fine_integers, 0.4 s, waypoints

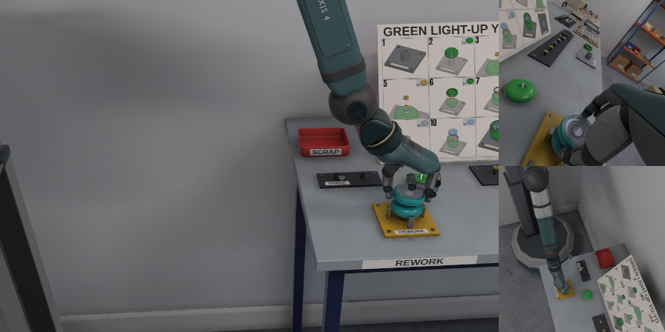R 675 -76 61, 7 14 -99, 94 -35 2, 32, tips 16 14 124, 15 79 125, 6 43 69. Camera 263 -808 627, 14 83 -53, 98 -17 -2
67509,-7595,6087,-25132,-17429,-2097,3216,1631,1389,12423,1493,7871,12528,617,4338,6901

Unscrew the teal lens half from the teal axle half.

67441,-7300,6186,-19622,-28647,3780,1716,1557,2618,12318,1615,6469,12345,618,4342,6417
